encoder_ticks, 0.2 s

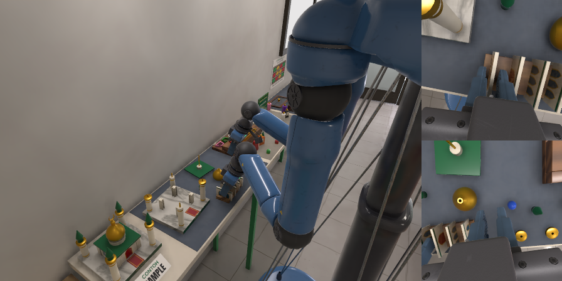R joints -12 -4 122 -3 -100 7, 456 -150 123, 32 2 -95, 6 -100 0, 18. L joints -40 -8 112 -13 -90 42, 388 24 45, 34 2 -94, 5 -100 0, 18. Torso joints 766. Base. Camera -12 735 754, 48 -72 -50, -84 -55 -1
1916,2006,3442,2016,910,2128,18,1592,1959,3323,1896,1029,2520,18,766,0,0,2048

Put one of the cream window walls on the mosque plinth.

1916,2006,3442,2016,910,2128,18,1594,1959,3325,1899,1028,2519,18,766,0,0,2048
